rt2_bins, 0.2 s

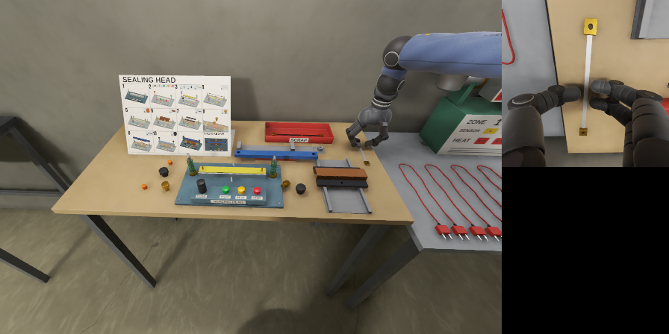R 817 -521 17, 0 0 -100, 19 98 1, 14, tips 0 -19 158, 15 18 160, -15 18 160. Base. Head -4 43. Camera 139 -13 574, 72 -5 -69, -7 -100 -1

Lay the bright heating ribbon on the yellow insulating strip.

0 130 128 127 128 128 128 232 128 128 128 128 128 128 128 128 128 128 128 128 128 128
